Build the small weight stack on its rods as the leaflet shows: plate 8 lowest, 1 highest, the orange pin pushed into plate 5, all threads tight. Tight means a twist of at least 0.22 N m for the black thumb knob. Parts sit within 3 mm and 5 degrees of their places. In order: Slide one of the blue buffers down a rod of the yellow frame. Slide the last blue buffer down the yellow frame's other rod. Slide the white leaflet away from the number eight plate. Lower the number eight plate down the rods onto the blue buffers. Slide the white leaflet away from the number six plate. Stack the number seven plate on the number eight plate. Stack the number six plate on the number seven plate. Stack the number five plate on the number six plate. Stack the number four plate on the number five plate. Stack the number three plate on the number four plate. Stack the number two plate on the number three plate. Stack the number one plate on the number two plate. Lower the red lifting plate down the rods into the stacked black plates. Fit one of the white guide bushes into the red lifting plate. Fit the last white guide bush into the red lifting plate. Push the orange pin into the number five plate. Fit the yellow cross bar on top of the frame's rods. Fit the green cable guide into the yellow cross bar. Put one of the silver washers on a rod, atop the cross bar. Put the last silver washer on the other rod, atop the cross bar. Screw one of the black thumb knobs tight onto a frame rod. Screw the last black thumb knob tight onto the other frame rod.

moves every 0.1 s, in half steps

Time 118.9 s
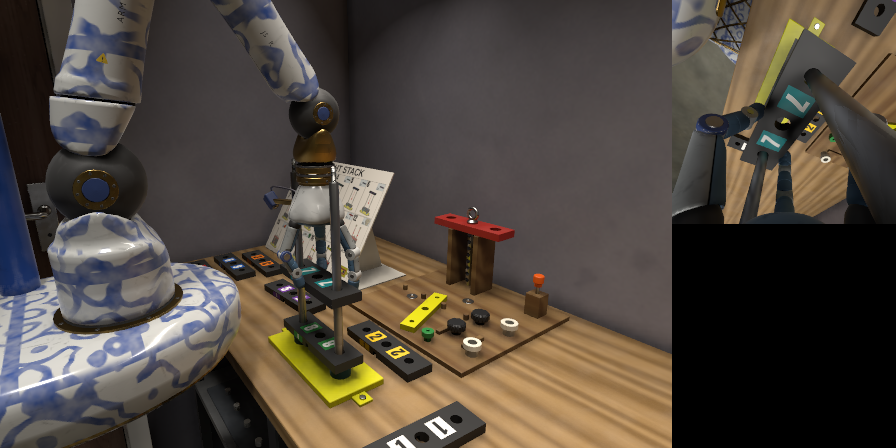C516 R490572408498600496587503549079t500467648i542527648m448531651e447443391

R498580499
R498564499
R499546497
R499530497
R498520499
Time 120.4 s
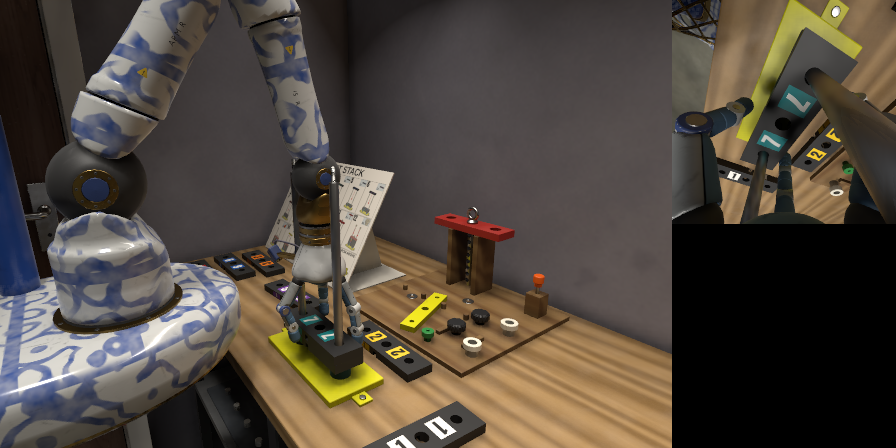C516 R490592408499600497587503549104t500453647i557535647m444534652e465453400

Rt500504501i502501501m493503499
Rt500508501i503501501m488506496
Rt500507500i504501500m488506495
Ri506501500
Rt500503499i506502499
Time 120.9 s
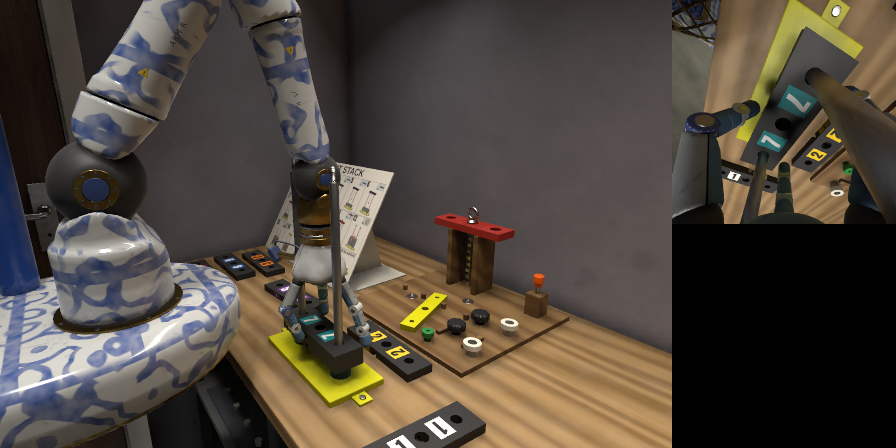C516 R490592408499600497587503549115t500461647i565538648m428542647e465453400

Ri506502499
Ri505503499
R500496500t500501500i505503499
R497486498t500501500i504502499
R492468498t500502499
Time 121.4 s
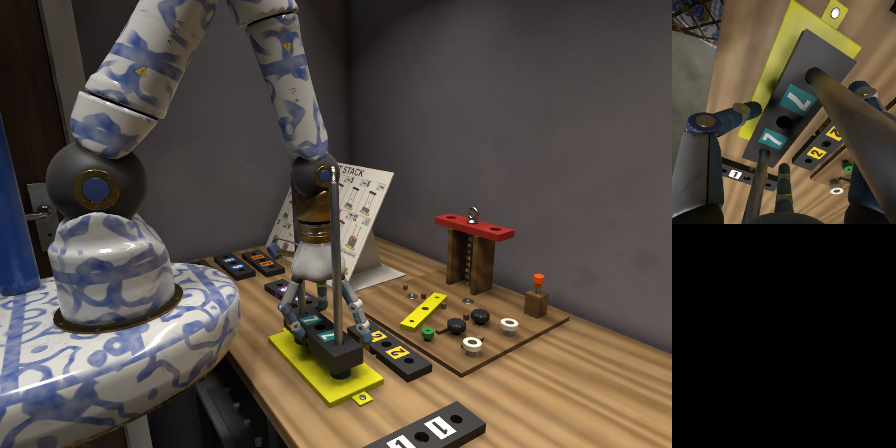C516 R489590408499600497587503549120t500463647i572542646m427542646e464452399

R494436499
R498406499
R500386500
R501372503
R499368502
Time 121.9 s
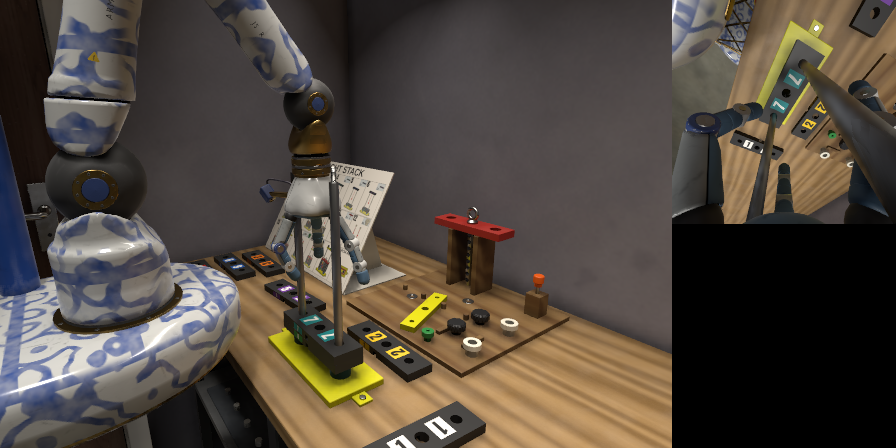C516 R489562408500600497587502549120t500464646i573542646m427542646e440442388

R502370501
R502376501
R506388506
R526416518
R552444534496500502500
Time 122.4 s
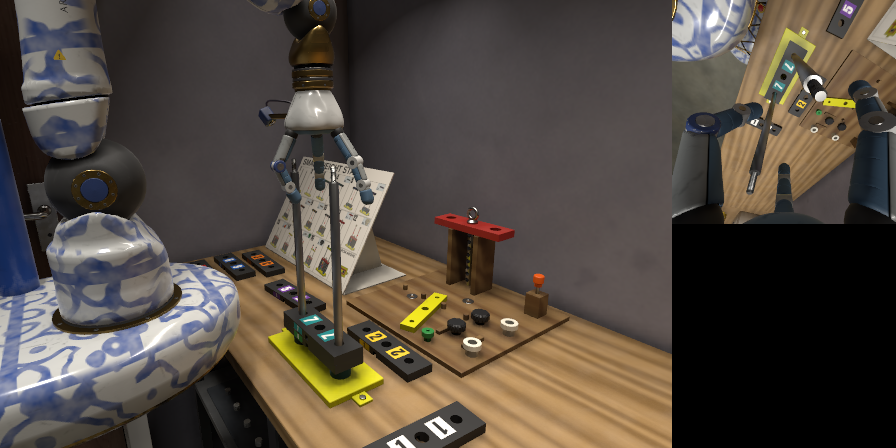C516 R492534410500600496587502549120t500464646i573542646m427542646e423440381

R580474553495498501500
R597494568
R586510578496498500500
R559522587494498499500
R512538596495498497500
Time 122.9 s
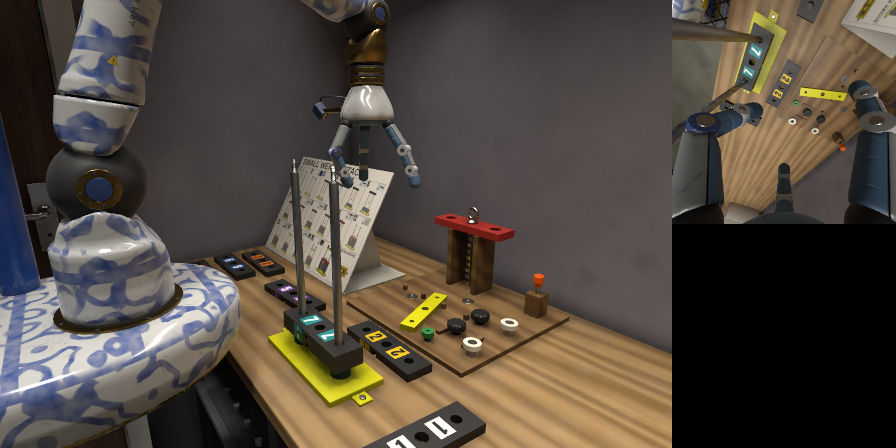C516 R511535430499600491586506550120t500464646i573542646m427542646e446444394

R470552599497498498500
R435558592497498498500e511510532
R418558581497498498500
R409556573497498498500
R405556571497498501500
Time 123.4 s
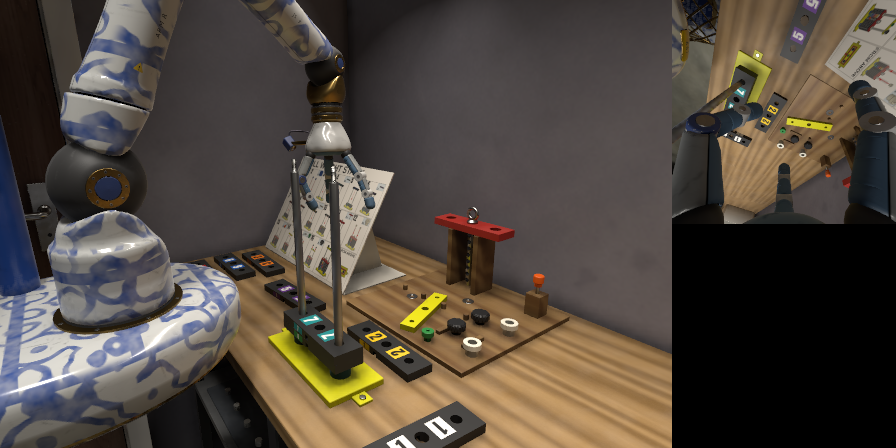C516 R492550452500599486585507552120t500464646i573542646m427542646e449447404

R403558572497498501500
R404558570497498501500
R404558570497498501500
R405558571497498501500
R405556571497498501500
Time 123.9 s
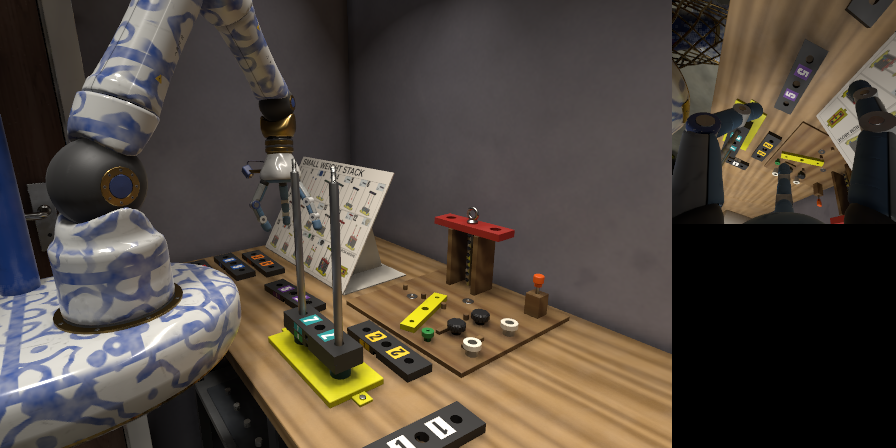C516 R466566471501598482585509553120t500464646i573542646m427542646e448452419

R406556569498498499500
R404558570498498499500
R406558569497498501500
R409556569497498501500
R411552565
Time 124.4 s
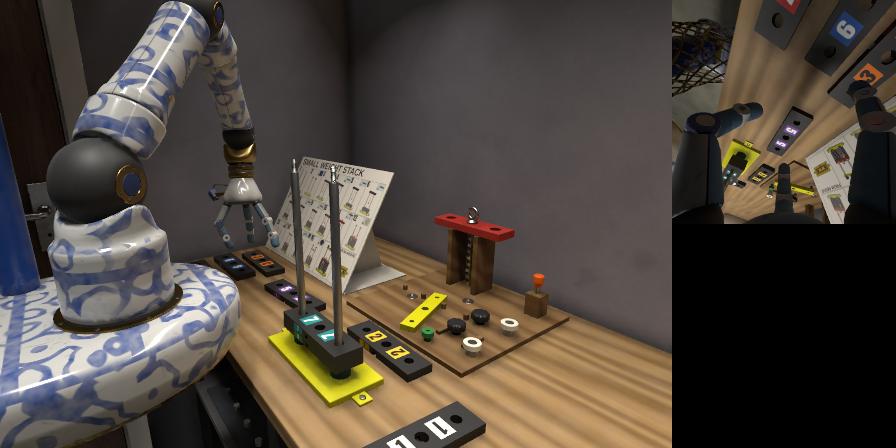C516 R441581489502598478584511554120t500464646i573542646m427542646e442465439

R424546556500498500500
R437538546
R460524532500500500500
R477514519500500500500
R490506508
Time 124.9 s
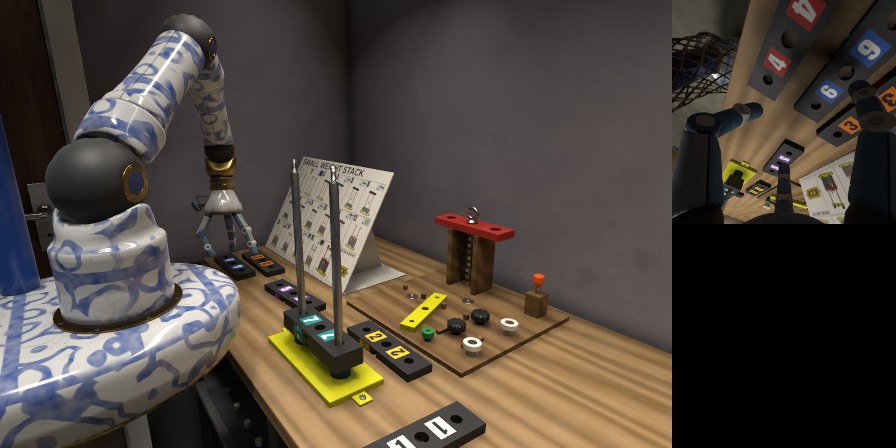C516 R428589498502597477583511554120t500464646i573542646m427542646e435476450

hold
R500500500
hold
hold
R499510497
R499524497
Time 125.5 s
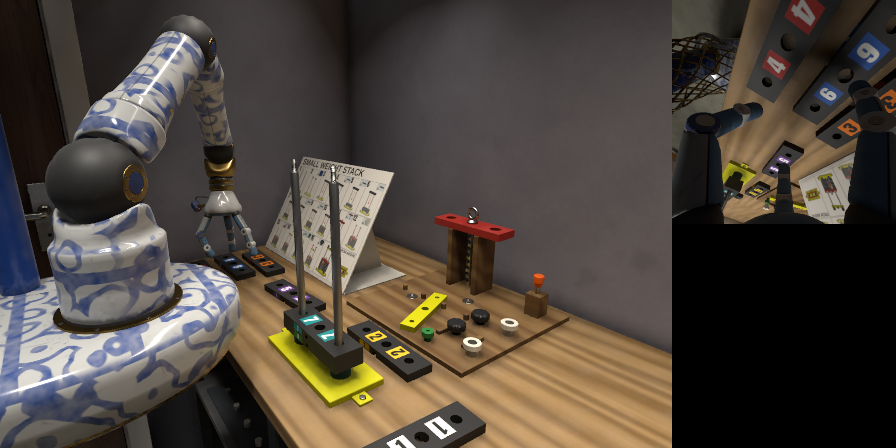C516 R428590498502597477583511554120t500464646i573542646m427542646e435477450

R498536499501502503500
R498540499
R498534499
R498522499
R501512491
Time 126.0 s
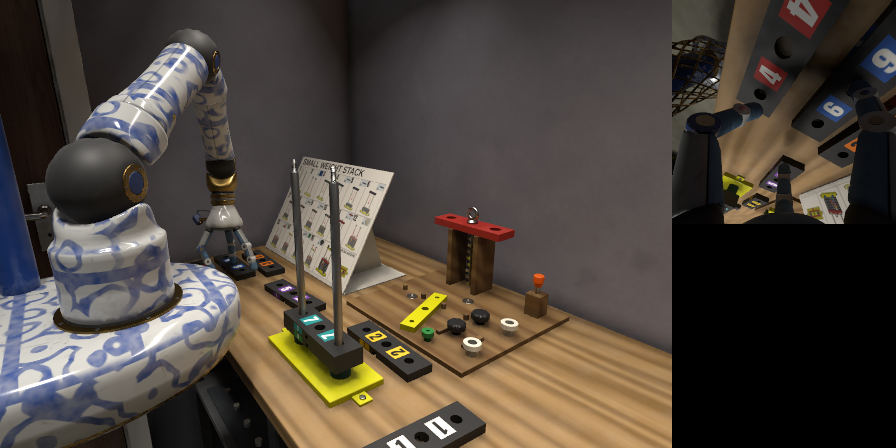C516 R427599498501597477584512553120t500464646i573542646m427542646e436482454

R505504484
R508498472
R511498460
R512498449i492498504
R513498447i490497504
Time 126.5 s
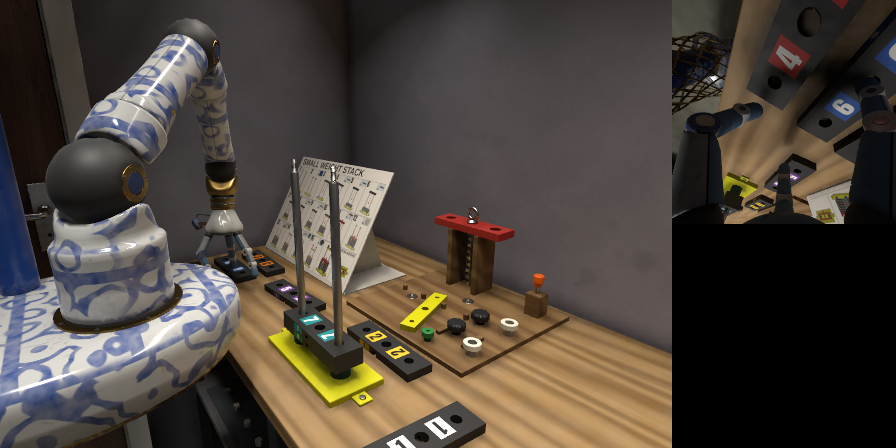C516 R429599490501598478584512554123t500464646i578544643m427542646e437477450

R515498448t500501500
R519500446i492497503e517478480
R524500445
R528498447
R531500446
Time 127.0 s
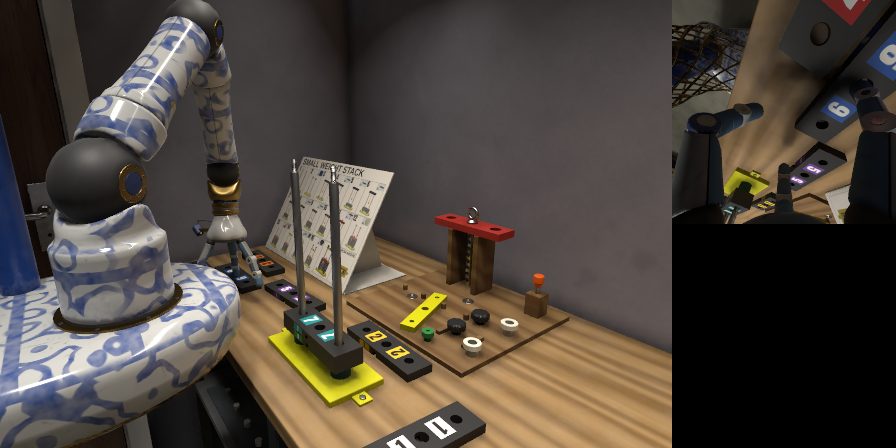C516 R435599476501598478584511554119t500465646i573542645m427542646e441470444

R532500447
R533500445
R533500445
R531498446t500499500
R528498447
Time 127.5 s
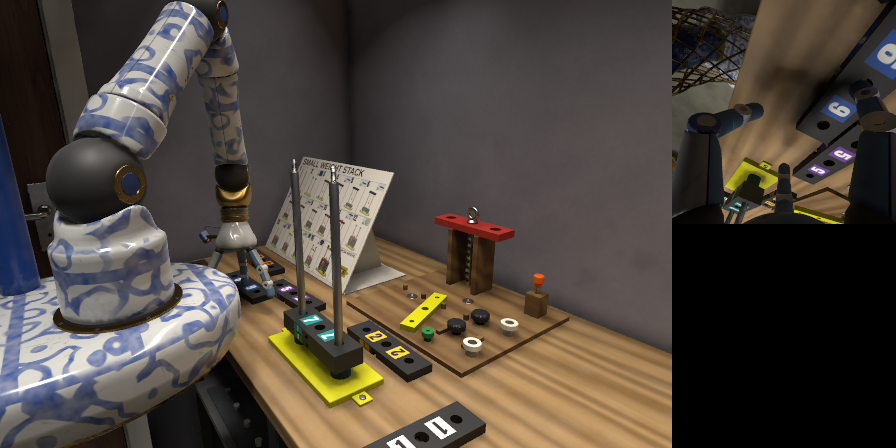C516 R442599463501598478584511554119t500465646i573542645m427542646e445465438

R516500447
R506500448
R500500453
R498500461
R498500473
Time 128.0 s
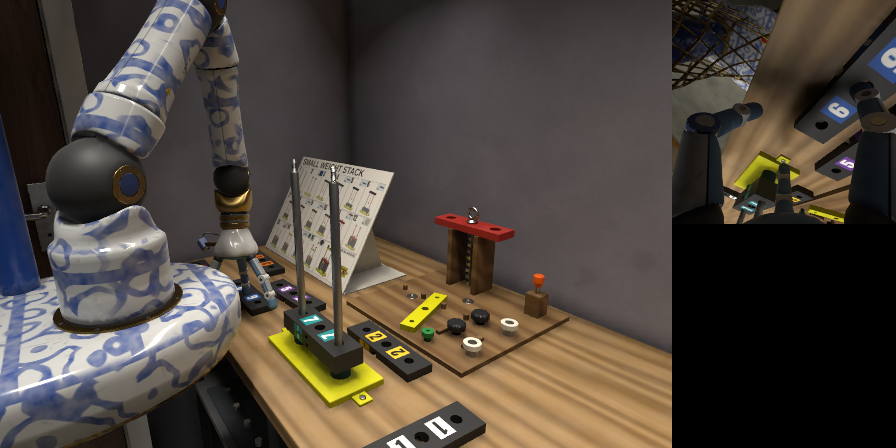C516 R445599449501598478584511554120t500464646i572544645m427542646e445462434

R499500483
hold
R501498498
R500490500
R500478504
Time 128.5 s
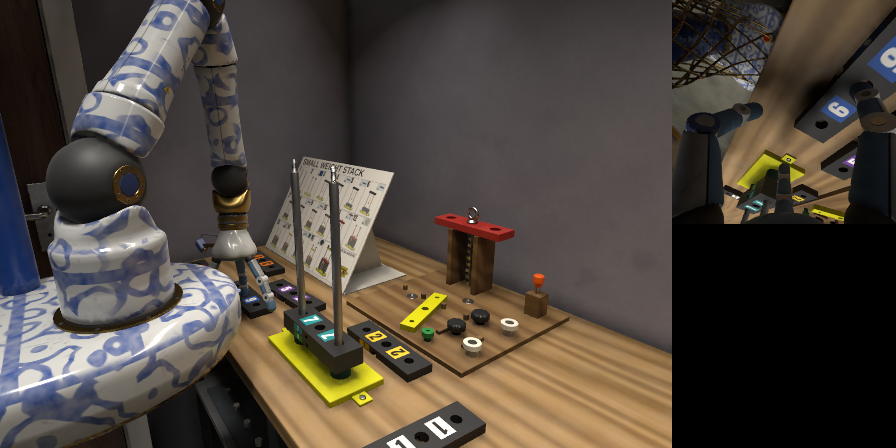C516 R445598447501598478584512554119t500464646i571543646m427542646e445461433

R499464509500500500500
R500456519504500500500
R498470541513500501500
R494488564522500502500
R492500570523500500500
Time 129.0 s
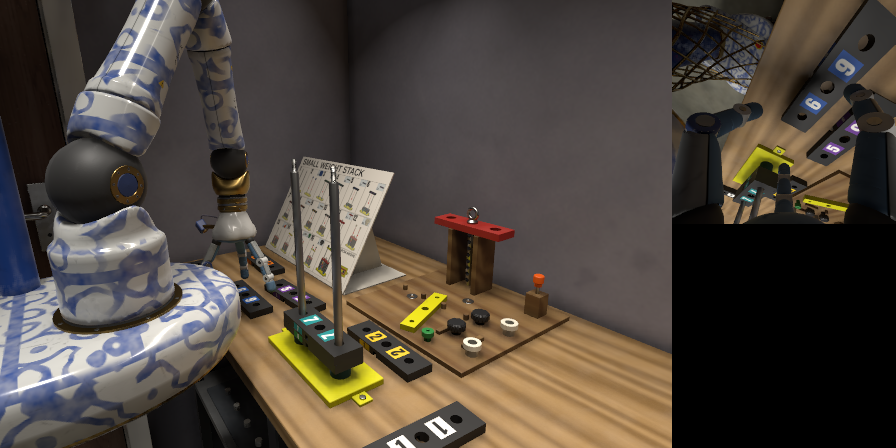C516 R445591456500599487584507554117t500464646i568541647m427542646e443456427

R494502567522500502500
R497502547518500501500
R498500529512500500500
hold
hold
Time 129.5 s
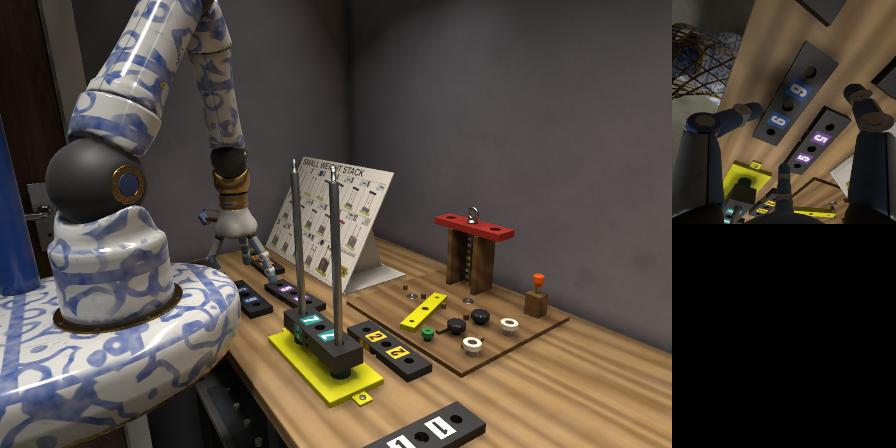C516 R443591467500600500584500555117t500464646i568541647m427542646e443457429

hold
R502510501
R501524503
R502540504
R503548502
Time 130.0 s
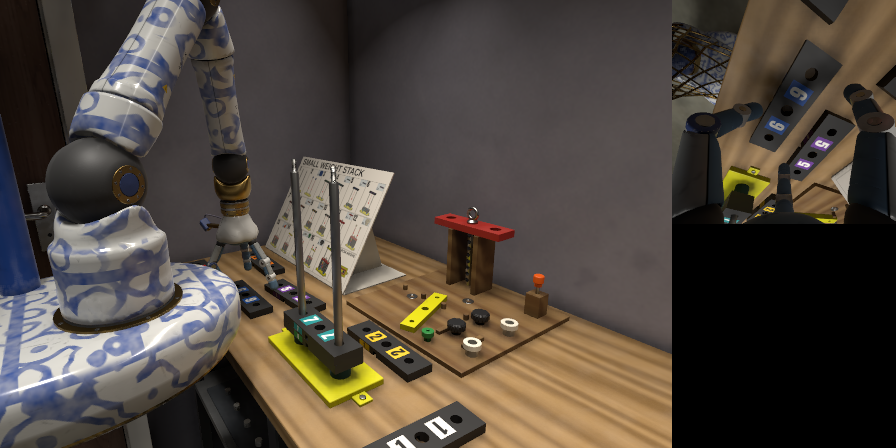C516 R444596468500600499584501555117t500464646i568541647m427542646e444460433

R503546502503500499500
R502538501
R500528500
R500520500
hold
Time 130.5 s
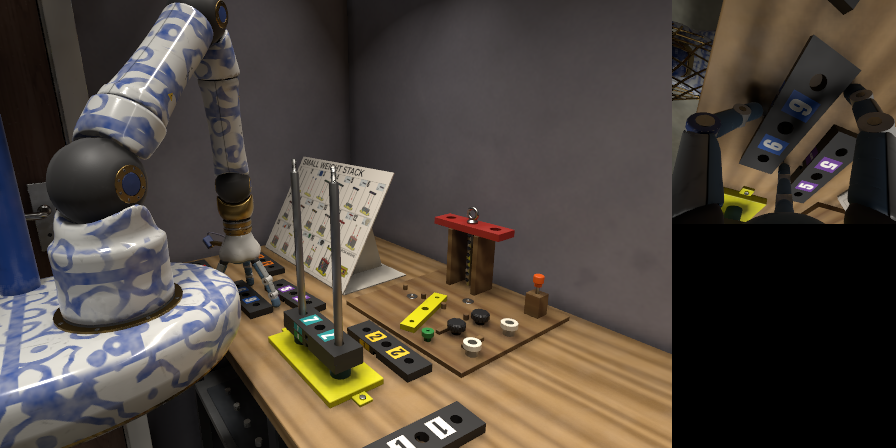C516 R444605468500600500584500555117t500464645i568541647m427542646e444466440

Rt500501500
Rt500504499
Rt500506497
Rt500504499i498498500m501499500
R500502500t500509503i490493503m505497502
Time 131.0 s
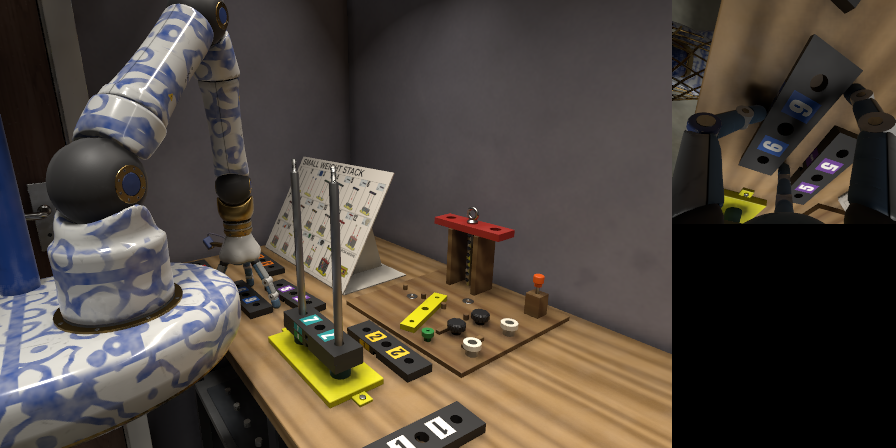C516 R444606468500600501584500555113t500469644i567540647m427542646e444466440

Rm513493505
Rt500520493
Rt500523487i497496501m508495503
Ri498496501m504497501
Rt500518490i498493501m503495501
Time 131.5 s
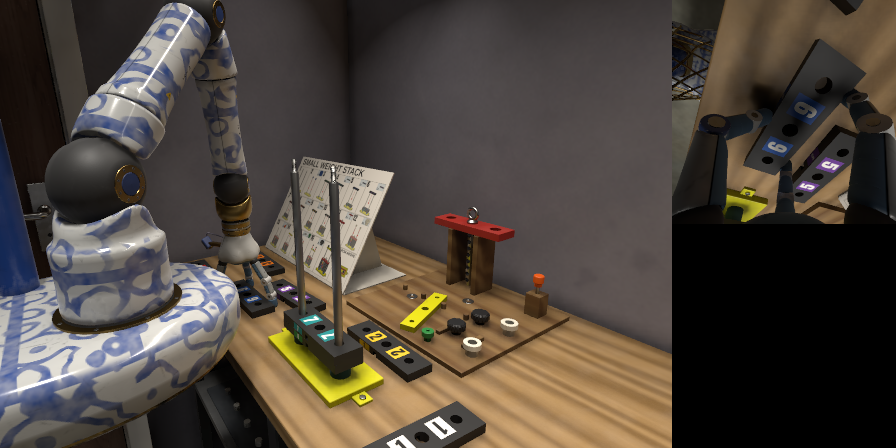C516 R444605468500600501584499555099t500478643i562540648m435542648e443466440

Rt500515492i498491502
Ri499491502m502492502
Rm501492502
hold
R502504501
hold
Rt500493503i507500498m497498498
Rm499497498
hold
Rm502496500
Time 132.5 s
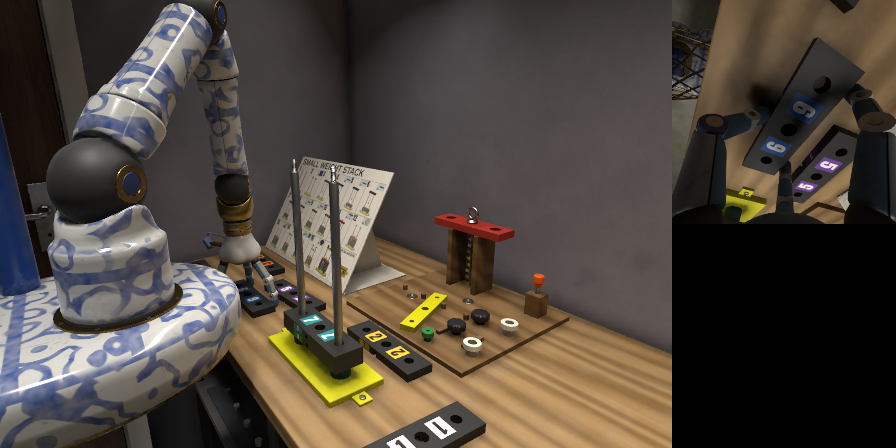C516 R444605468500600501584499555105t500474645i568540647m434540647e444466440

Rm503496500
Rm504496500
Rm504495501
Rm505495501
hold
Rm505495501
Rt500502500i495497502m506494502
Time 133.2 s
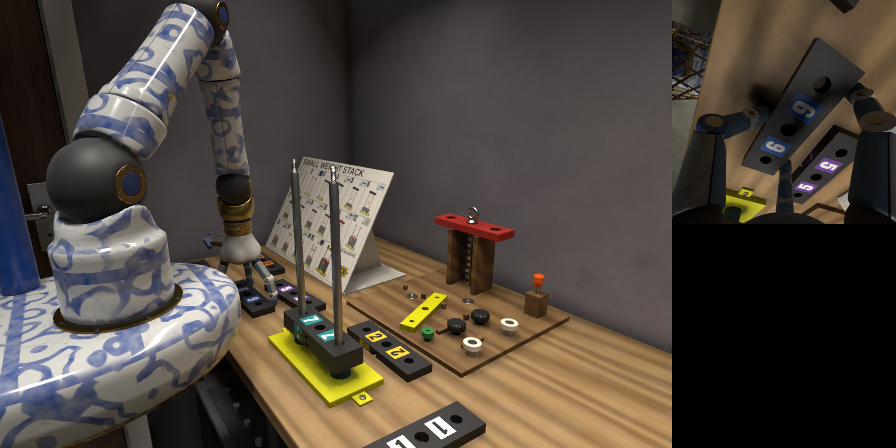C516 R444605468500600501583500555103t500473645i569540647m438538646e444466440

Rt500511497i480488505m519486503
Rt500520492i467480505m533478501
Rt500523489i467478503m537475499
Rt500525488i470478501m532475498
Rt500527487i476477500m521475498
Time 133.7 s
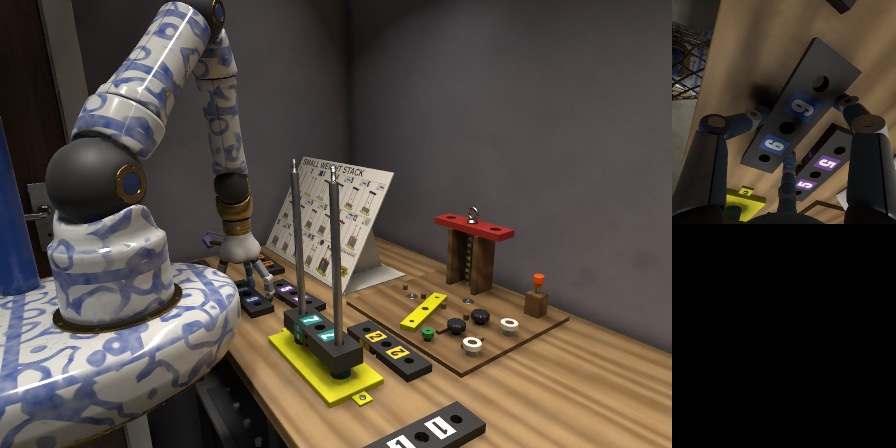C516 R444605468501600502584498555082t500474646i552536650m456535648e443466439

Rt500528486i480477499m515475498
Rt500525488i483475499m514473497
Ri485474499m513472497
Rm512471497
Ri487474500m511471498
hold
R498506496i489474500m509470498
R498504496i490474500m508470498
R497500498496500502500i491473500m507469498
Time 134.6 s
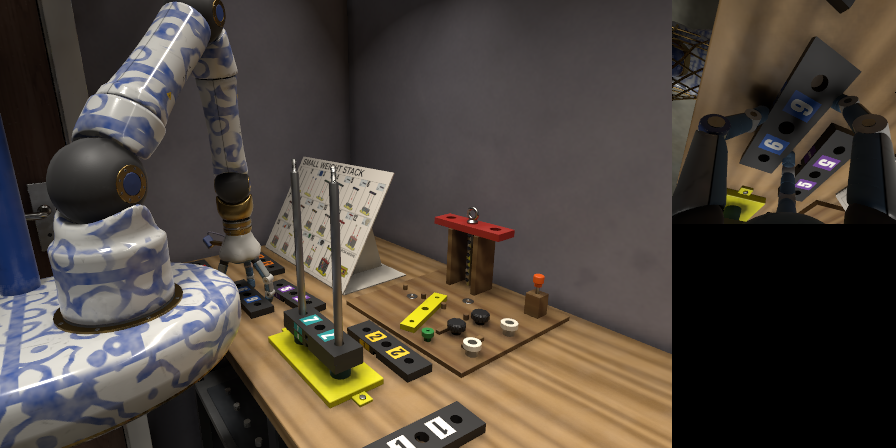C516 R444605469501600502584498555081t500473646i552535650m455534648e443466439

R497496498i492473500m506469498
R498490496t500526488i494473499m506470497
R498482496i495473499m506473498
R500472500
R500468500
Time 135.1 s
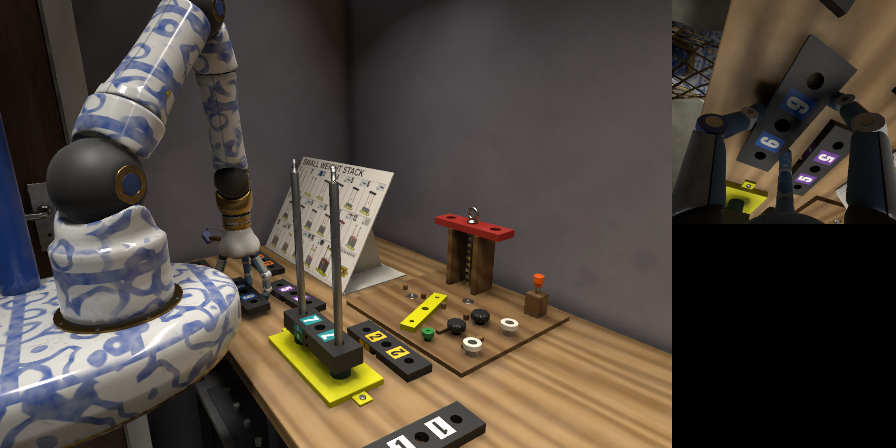C516 R444601468500600500584500555081t500468648i551531650m454529649e443464437

R500472500
R500482500
hold
hold
R505484499
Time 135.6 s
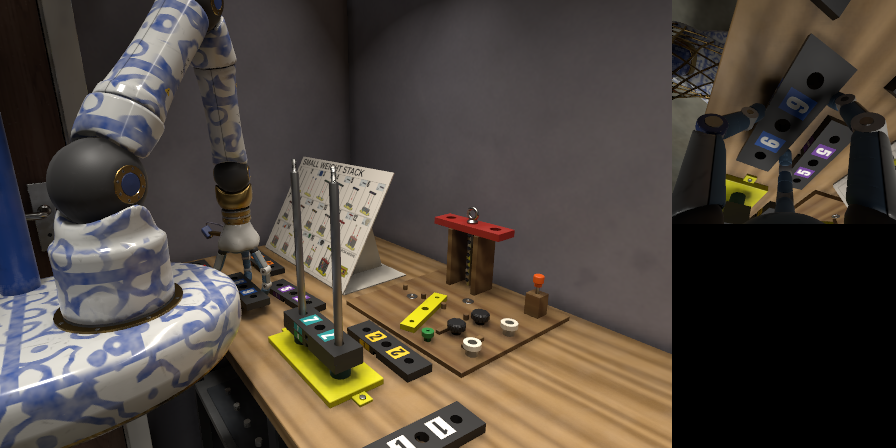C516 R444599468500600500584500555081t500468648i552531650m454529649e444462435

R514470497e516486474
R527446491
R539426486
R549408485
R554400484
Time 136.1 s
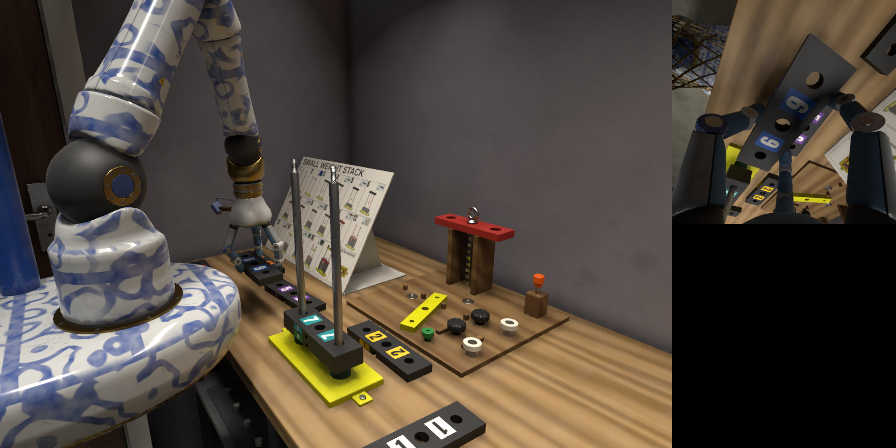C516 R454582466500600501584499555081t500468648i552530650m455529649e447454422

R557394483499502502500
R557394483
R556394485
R557394483
R557396479
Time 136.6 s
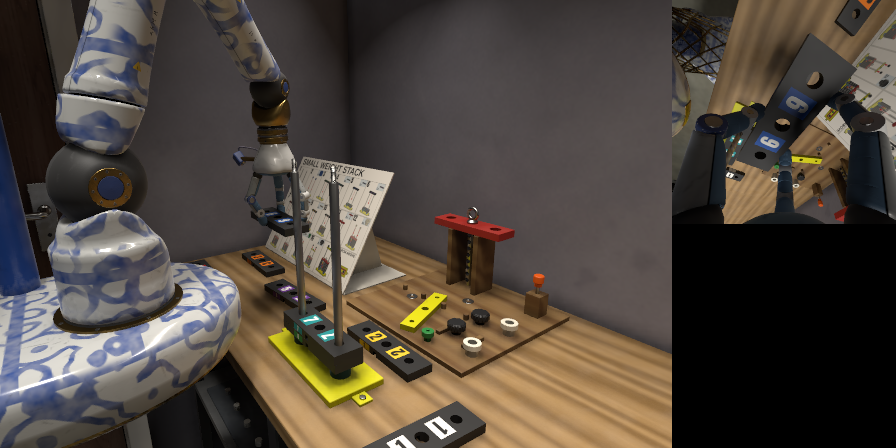C516 R469555461500600501584500554081t500468648i552530650m455529649e443444402

R558396474
R556398466
R556404454
R552412441
R550418430500502500500
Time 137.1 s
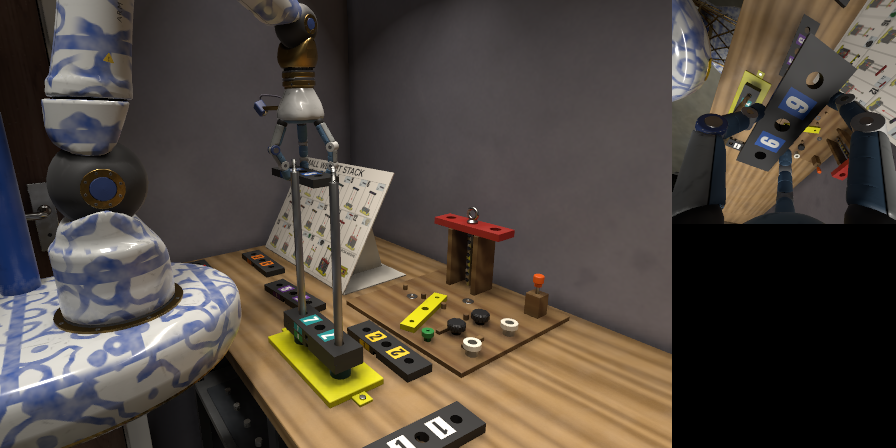C516 R483531449499600501584500554081t500468648i552530650m455529649e435441391

R544428419
R541436410
R537446405
R530456408
R524466421
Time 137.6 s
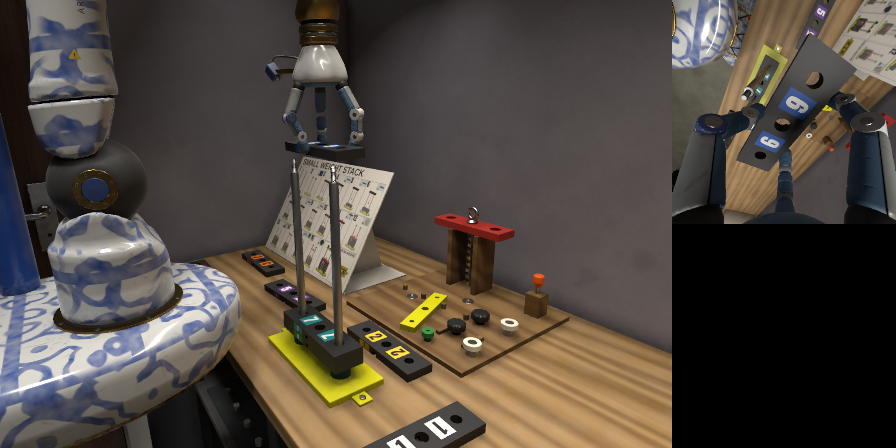C516 R493518426499600501584500554081t500468648i552530650m455529649e426440384

R519474439
R513480459
R507486474
R504490486
hold
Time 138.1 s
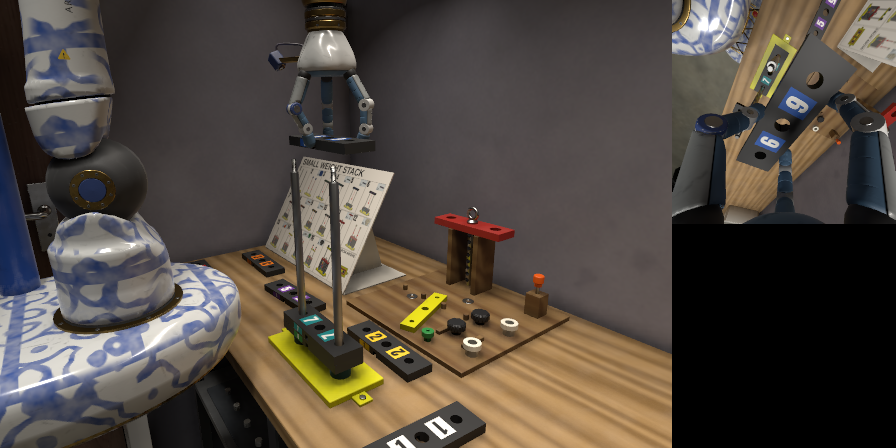C516 R496515417499600501584500554081t500468648i552530650m455529649e423440382

R500494500498500499500
hold
R498494499
R494494491
R486496480
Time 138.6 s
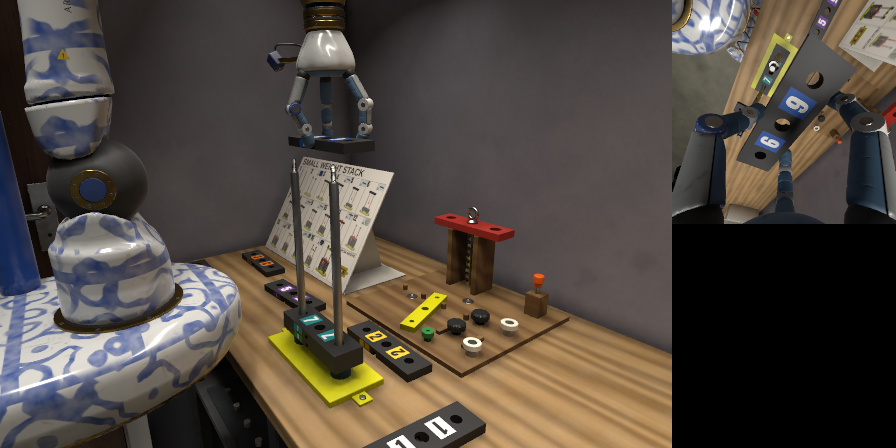C516 R495515416500600500584500554081t500468648i552530650m455529649e423440382

R476496467499500502500
R470498461499498502500
R476506467
R485516479
R494522491497500501500
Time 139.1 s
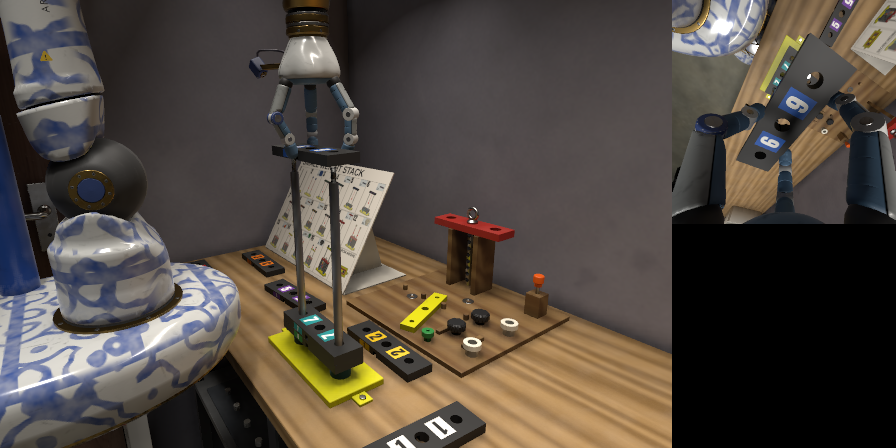C516 R489519409499600500584501555081t500468648i552530650m455529649e416440379

R498524496
R498522499
R500518500
R502510501
R502504501
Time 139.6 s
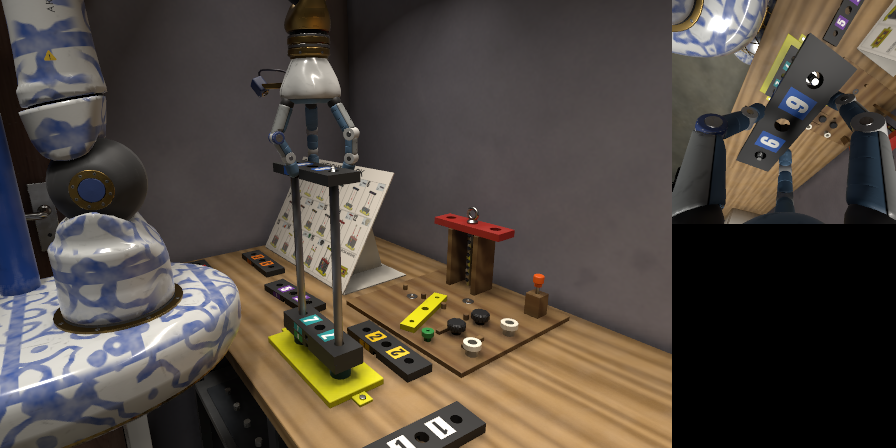C516 R490525409499600499584501555081t500468648i552530650m455529649e418440380

R500500500
R499500497
R498498496
R496496500
R496496502
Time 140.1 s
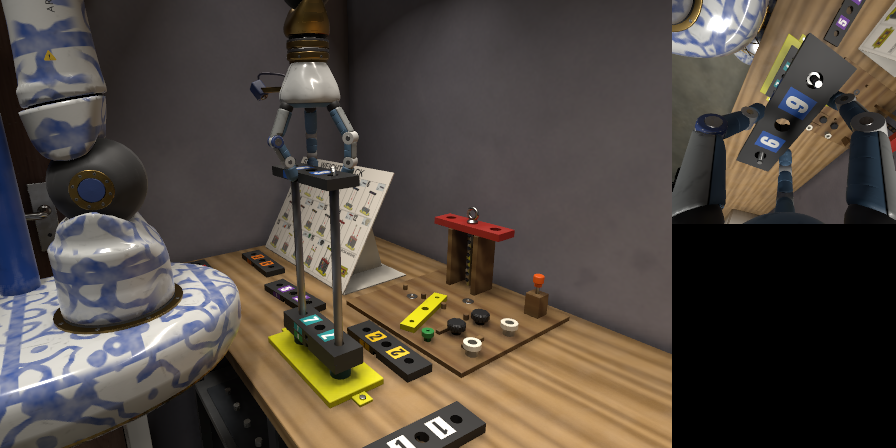C516 R489526408499600499584501555081t500468648i552530650m455529649e418440380

R498498503
R500500500
R501500498
R501498498
hold
hold
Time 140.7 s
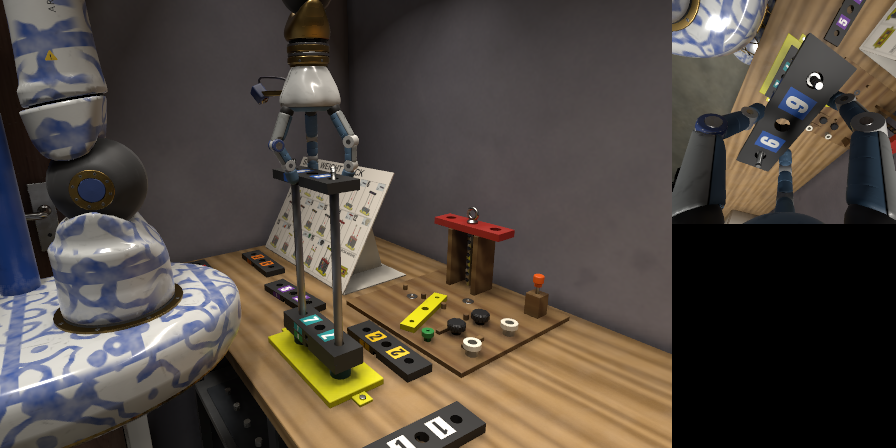C516 R489527408499600499584501555081t500468648i552530650m455529649e418440380

hold
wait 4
R498508499
R498526499
R500554500
R499580502
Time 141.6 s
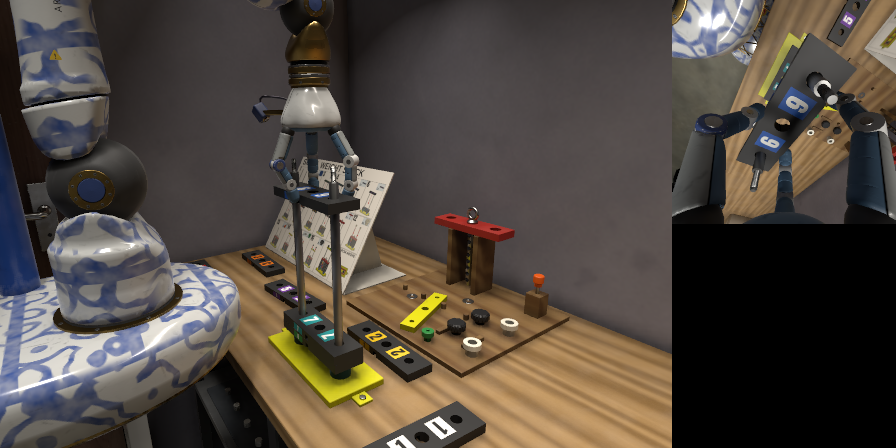C516 R489537408499600499584502555081t500468648i552530650m455529649e421440381

R499598502
R500606500
R498608499
R498608499
R498604499
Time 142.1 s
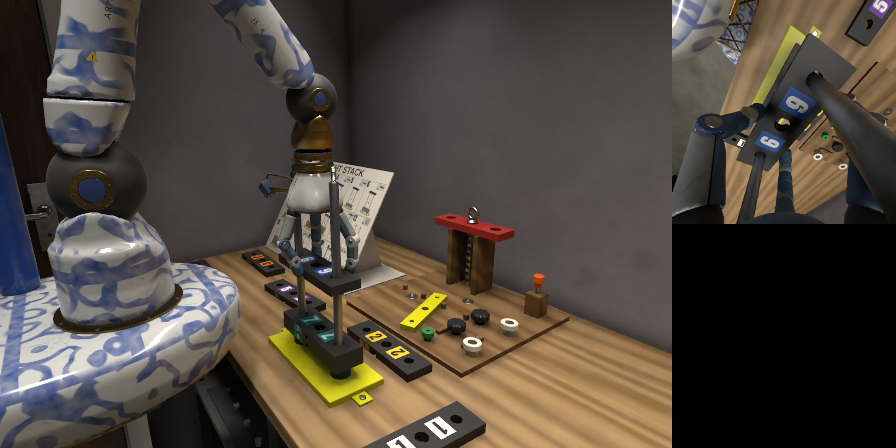C516 R489567409498600499584502555081t500468648i552530650m455529649e440441388

R498598499
R498580499
R500558500
R498538499
R498524499
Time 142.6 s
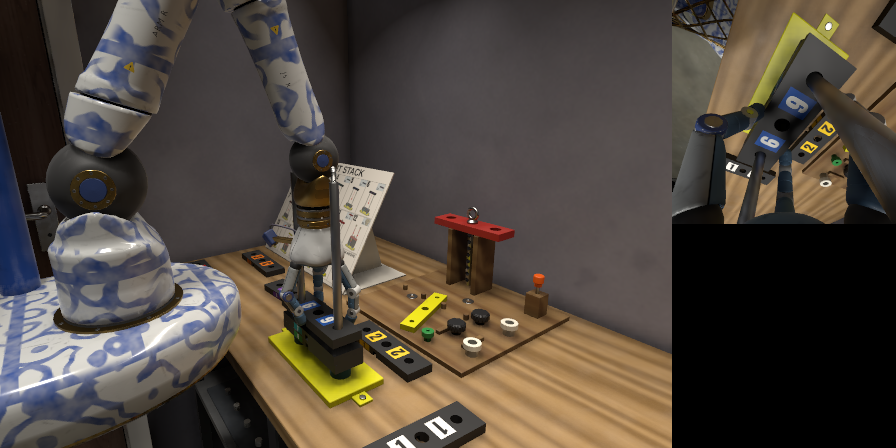C516 R489586409499600499584502555081t500468648i552530650m455529649e459448395

R500514500
R500510500
Ri495477499m504475497
hold
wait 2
Rt500511496i504498500m496495500
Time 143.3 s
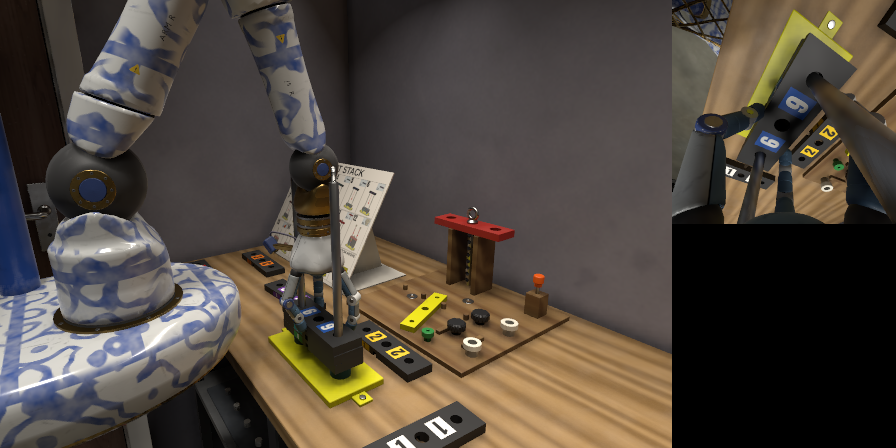C516 R489588409499600500584501555081t500468648i552530650m455529649e462450396

Rt500488500i504502501m492505501
Rt500485499m490505500
Rt500484499i503501501m488506499
R500506500t500498500i504501500m492505499
Rt500507501i505502500m495503500
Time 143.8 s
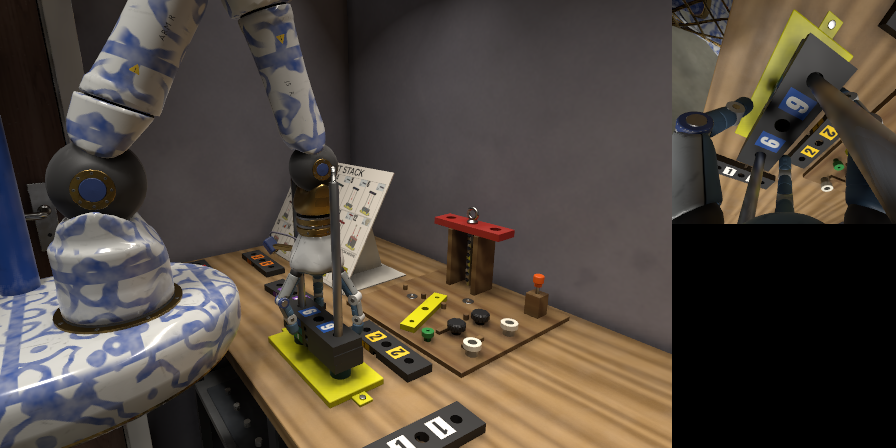C516 R489588409499600499584501555105t500454647i558533651m441536649e462450396

Rt500509501i506503499m497502501
Rt500506500i510506497m495502500
Rt500503499i512507495m492503498
Rm490504497
Rm491504497
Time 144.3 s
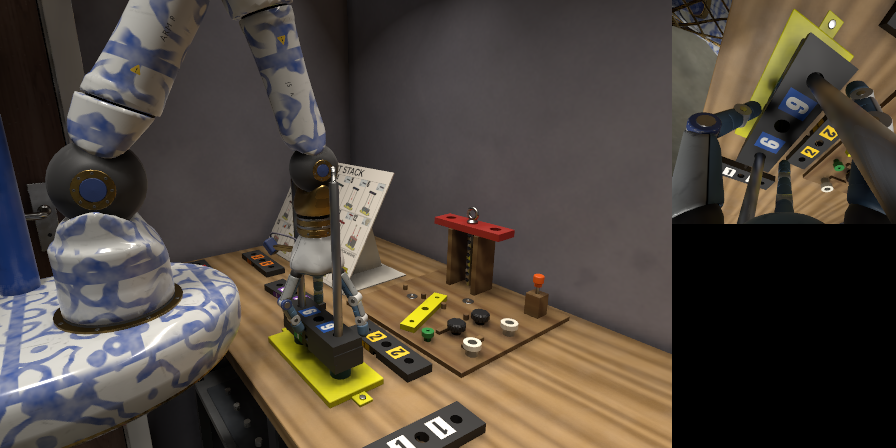C516 R489588409499600499584501555118t500462647i572541647m430541647e462450396

hold
R498496499m498501499
R497486498
R495468497t500501499
R497438498t500502499
